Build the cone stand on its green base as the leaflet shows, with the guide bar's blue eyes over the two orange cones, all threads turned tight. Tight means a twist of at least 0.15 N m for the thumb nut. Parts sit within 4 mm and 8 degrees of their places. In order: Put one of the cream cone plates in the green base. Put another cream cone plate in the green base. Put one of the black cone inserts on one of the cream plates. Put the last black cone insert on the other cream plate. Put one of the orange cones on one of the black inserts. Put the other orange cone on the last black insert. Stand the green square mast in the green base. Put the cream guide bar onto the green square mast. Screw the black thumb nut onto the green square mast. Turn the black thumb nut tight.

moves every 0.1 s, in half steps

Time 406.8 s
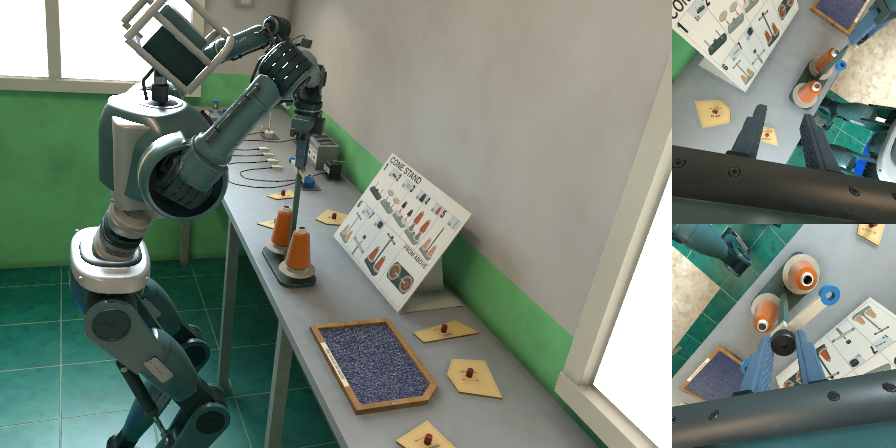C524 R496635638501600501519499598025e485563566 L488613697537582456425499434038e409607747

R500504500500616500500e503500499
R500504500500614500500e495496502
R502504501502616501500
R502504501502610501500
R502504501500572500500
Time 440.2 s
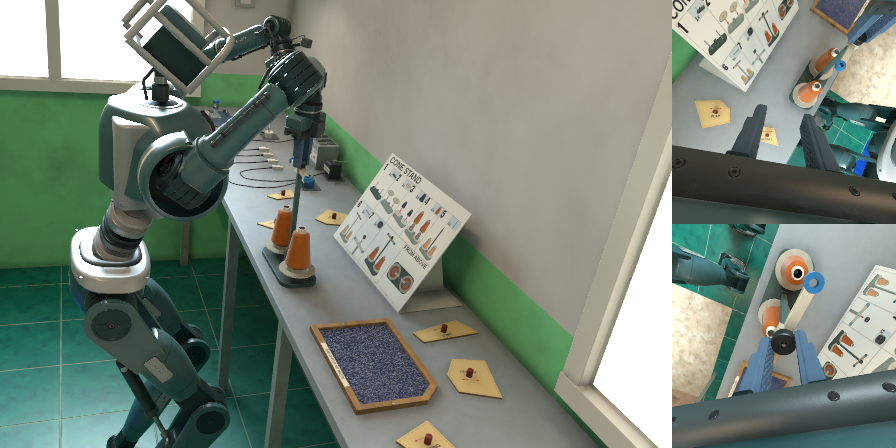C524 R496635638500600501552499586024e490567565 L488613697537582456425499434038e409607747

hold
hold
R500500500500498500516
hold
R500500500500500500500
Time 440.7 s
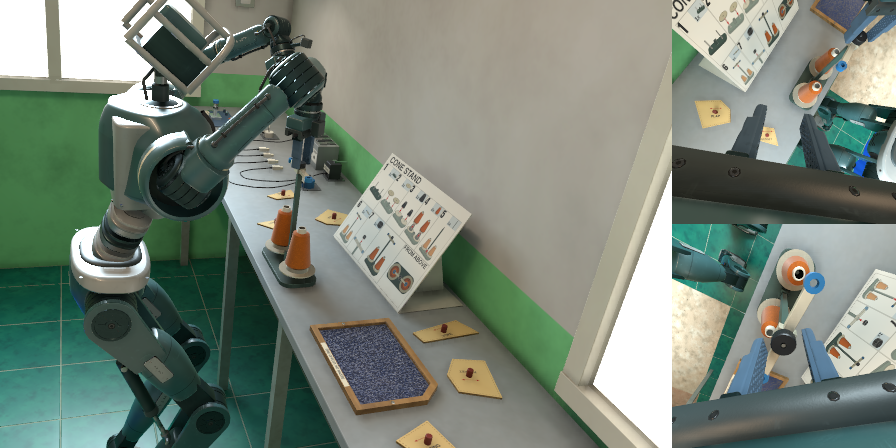C524 R496635638500600501548499588039e490567565 L488613697537582456425499434038e409607747

hold
hold
hold
R500500500500500500460
hold
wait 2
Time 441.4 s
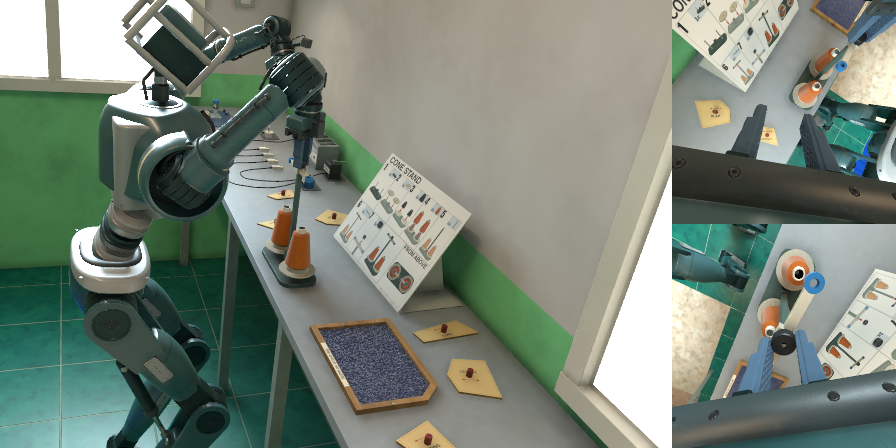C524 R496635638500600501548499588025e490567565 L488613697537582456425499434038e409607747

hold
hold
R500500500500524500500
R500500500500566500500e470476510
R500500500500574500500
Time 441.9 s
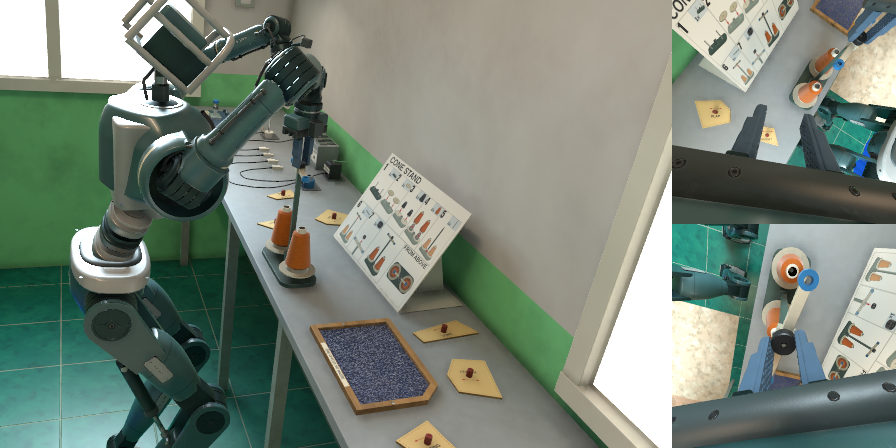C524 R496635638500600501570499571025e488565565 L488613696537582456425499434038e409607747

R500500500500546500500
hold
hold
hold
R502500501500488500500
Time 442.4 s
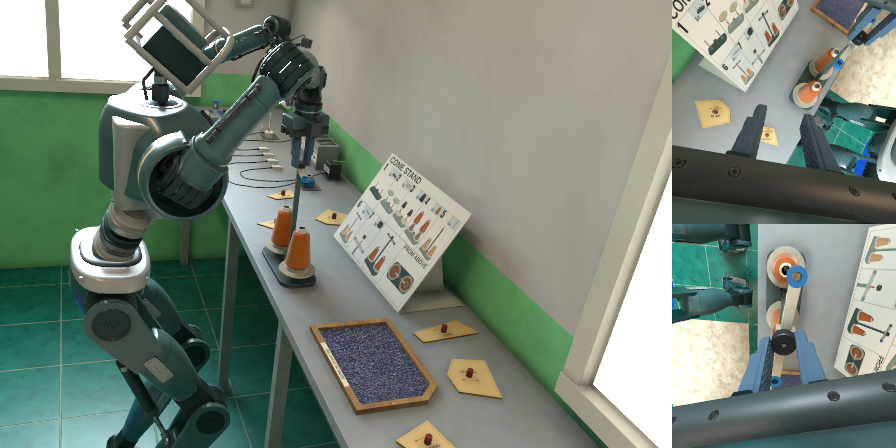C524 R496635638500600501578499563025e485563566 L488613697537582456425499434038e409607747

R502500501500476500500
R502500501500478500500
hold
hold
R500500500501500498515
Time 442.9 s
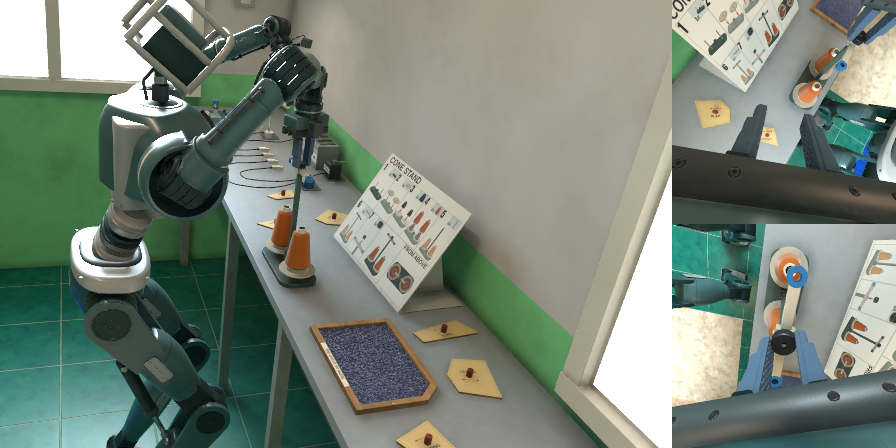C524 R496635638500600501570500572025e487564566 L488613697537582456425499434038e409607747

hold
hold
hold
hold
hold
R510474485502504501530
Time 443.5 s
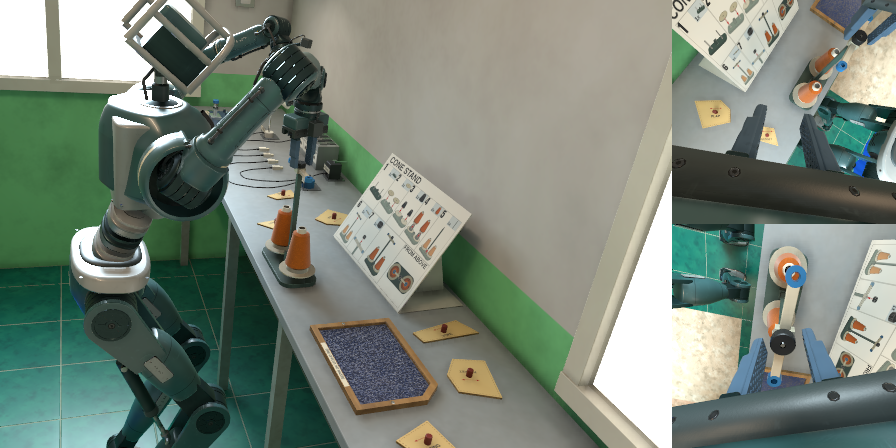C524 R497635638500600501570499572040e487564566 L488613697537582456425499434038e409607747

R525454465504508501500
R542462437507516503500e509514424
R557488417509524504500e522534403
R563504407509528504500e525550394
R566508406509528504500e520558396
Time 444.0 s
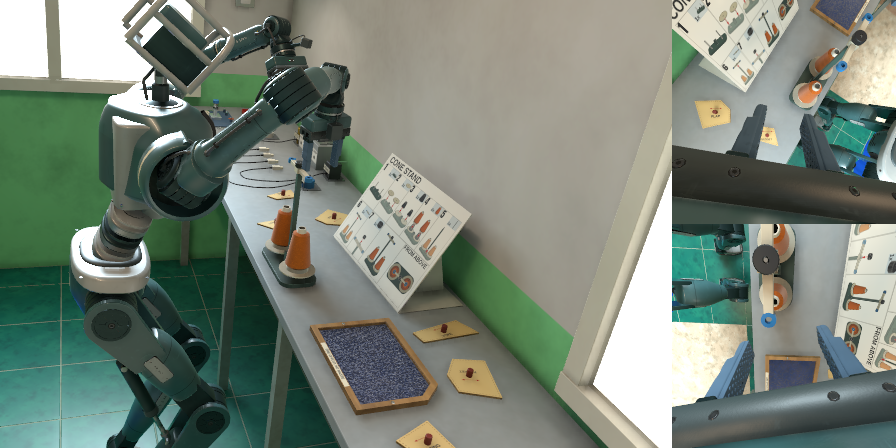C524 R509630619499600509582496557070e489570546 L488613696537582456425499434038e409607747

R563516407509526506500e518568402
R562524409510526506500e513572408
R562534411510528506500e504570415
R561540412510528506500e500576425
R559546416509526506500e496574434
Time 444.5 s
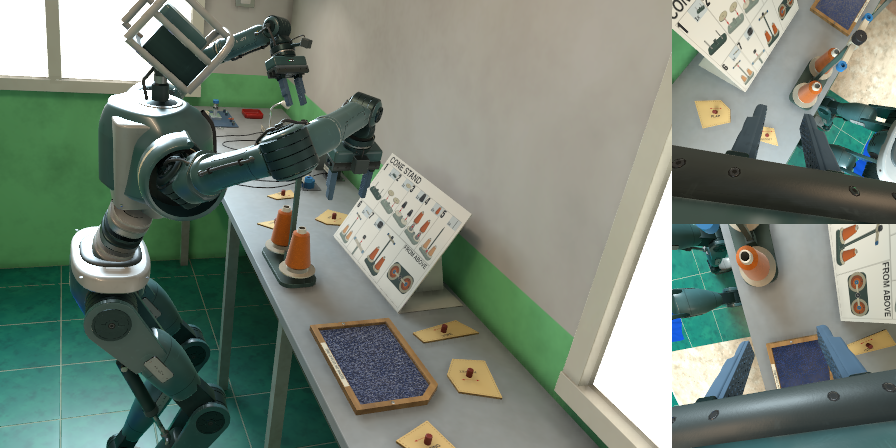C524 R524636598496598518593497538070e492589522 L488613696537582456425499434038e409607747

R559548418508526507500e493572443
R551544426508524507500e491564453
R542536439507520505500
R525520465
R509508488500504500500
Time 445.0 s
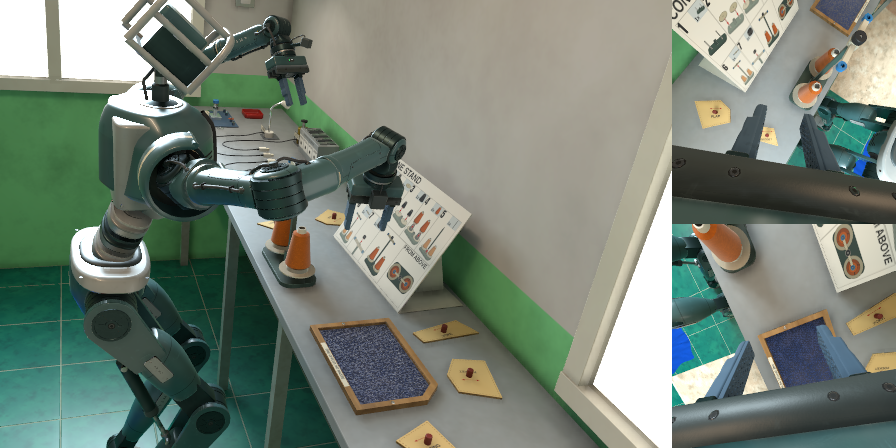C524 R536646581495597525598500520070e490603511 L488613696537582456425499434038e409607747

hold
hold
hold
hold
hold
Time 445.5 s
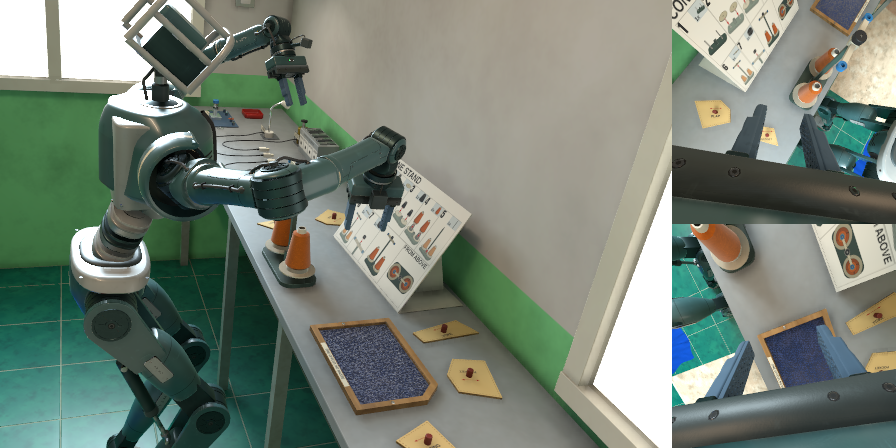C524 R536646581495597525598500519070e490603511 L488613697537582456425499434038e409607747

hold
hold
hold
hold
hold
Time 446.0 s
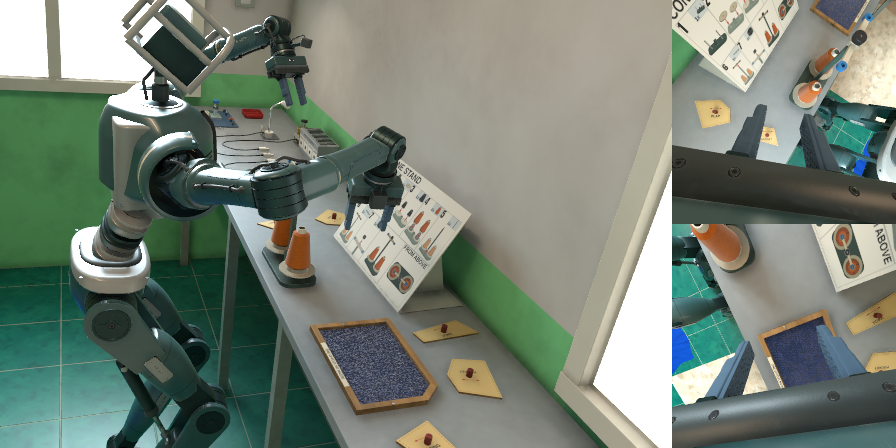C524 R536646581495597525598500519070e490603511 L488613697537582456425499434038e409607747

done
